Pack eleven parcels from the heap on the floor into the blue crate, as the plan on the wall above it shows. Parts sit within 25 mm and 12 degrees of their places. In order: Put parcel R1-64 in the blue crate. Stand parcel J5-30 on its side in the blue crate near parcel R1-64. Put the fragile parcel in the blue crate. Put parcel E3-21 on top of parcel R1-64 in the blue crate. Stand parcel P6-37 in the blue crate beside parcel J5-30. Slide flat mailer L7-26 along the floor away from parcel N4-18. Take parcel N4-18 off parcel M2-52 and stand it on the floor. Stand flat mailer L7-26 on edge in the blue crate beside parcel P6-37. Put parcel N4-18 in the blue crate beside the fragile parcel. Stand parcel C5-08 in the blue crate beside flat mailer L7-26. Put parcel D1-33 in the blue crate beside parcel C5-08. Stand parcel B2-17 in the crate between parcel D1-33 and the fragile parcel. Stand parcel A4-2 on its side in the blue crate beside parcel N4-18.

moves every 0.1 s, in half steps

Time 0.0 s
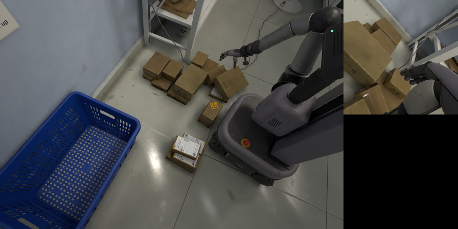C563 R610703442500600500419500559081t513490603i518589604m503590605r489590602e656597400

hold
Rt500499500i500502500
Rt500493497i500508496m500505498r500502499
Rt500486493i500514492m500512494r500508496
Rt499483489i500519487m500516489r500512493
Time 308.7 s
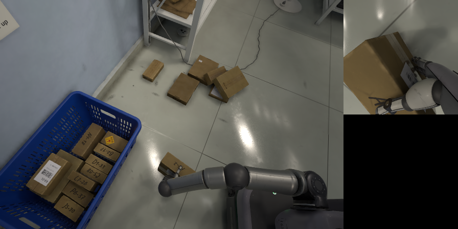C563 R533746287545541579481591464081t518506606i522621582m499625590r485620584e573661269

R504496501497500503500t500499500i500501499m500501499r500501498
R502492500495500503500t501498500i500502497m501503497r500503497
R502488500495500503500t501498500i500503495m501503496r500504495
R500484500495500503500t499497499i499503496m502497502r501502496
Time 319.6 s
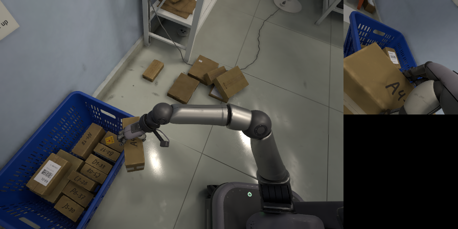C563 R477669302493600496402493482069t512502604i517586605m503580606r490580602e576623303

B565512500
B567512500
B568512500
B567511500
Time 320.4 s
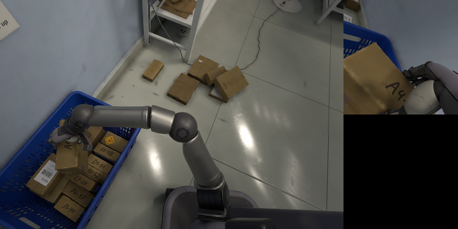C563 R419669298494600496402493482069t512502604i517586605m503580606r490580602e518623299

B547508499
B541507500
B533506500
B525504500
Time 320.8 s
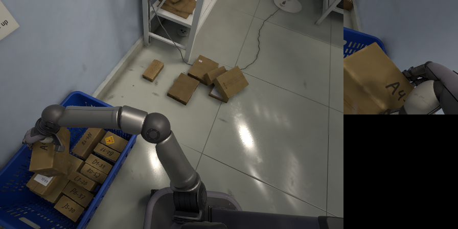C563 R400669297494600496402493482069t512502604i517586605m503580606r490580602e499623298

Ri500489502 B516503500
B508501500
hold
hold
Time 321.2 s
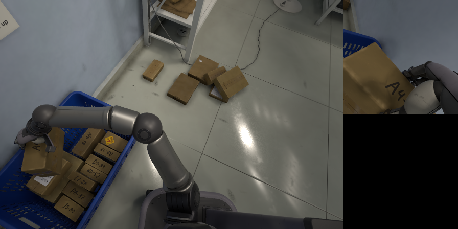C563 R395669297493600496402493482069t512502604i517586605m503580606r490580602e495623297

hold
hold
R494496500500504500500
R487502505500508500500
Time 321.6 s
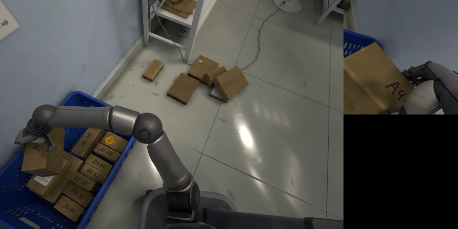C563 R395669297494600496402493482069t512502604i517586605m503580606r490580602e495623297

R484510525500516498500
R484520550499524496500
R484530576499534496500
R485538595499542494500
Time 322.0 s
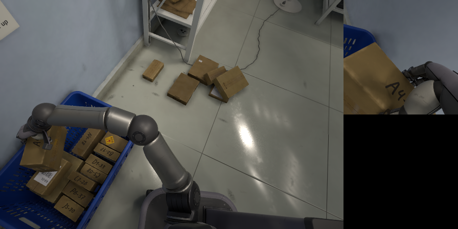C563 R393673304495600495400495494069t512502604i517586605m503580606r490580602e491625296

R487544604499548494500
R491544610499550496500
R497544608500548498500
R499542603501546498500
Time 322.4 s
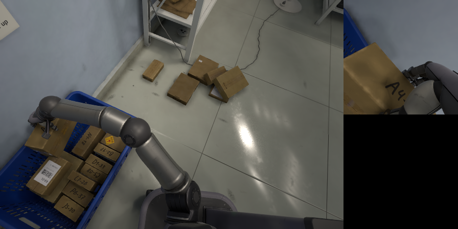C563 R391681321497600495402498521069t512502604i517586605m503580606r490580602e486630296

R502534588501540498500
R503526569501532498500
R503512543502520500500t502536494i499490502
hold
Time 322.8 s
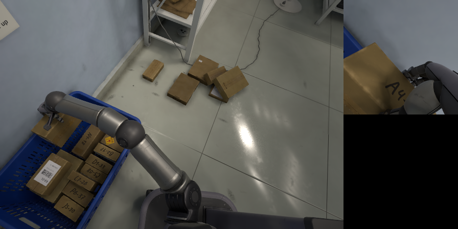C563 R391687334497600496408499540069t512502604i517586605m503580606r490580602e482636296

hold
hold
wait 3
R502492500
R502490500
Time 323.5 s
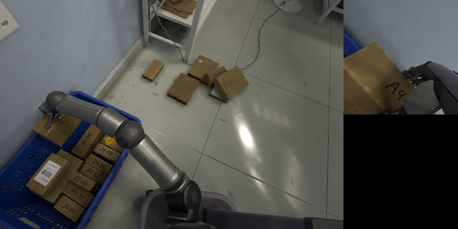C563 R391687335497600496409499541069t512502604i517586605m503580606r490580602e481636296

hold
hold
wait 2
R502516500
R500542502
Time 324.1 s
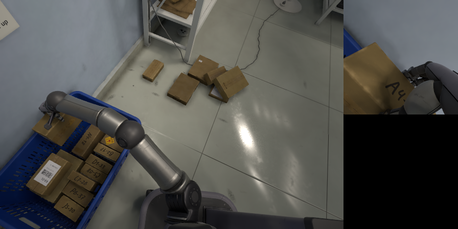C563 R391689335497600496409499541069t512502604i517586605m503580606r490580602e481636296

R500574502
R499596504
R500606502
R501606504502500500500
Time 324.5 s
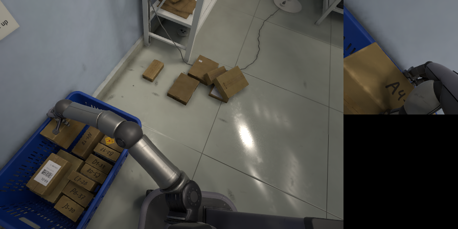C563 R391705335497600496409499541069t512502604i517586605m503580606r490580602e480641298

R500598502i500491502r500495500
R502592500
R501588498
R501586498
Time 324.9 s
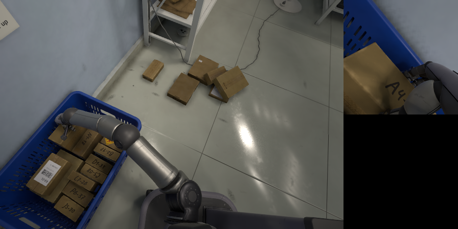C563 R391721336498600497409499541069t513502604i517586605m503580606r489580602e477649299

R501584498
R501580498
R501568498
R501554498
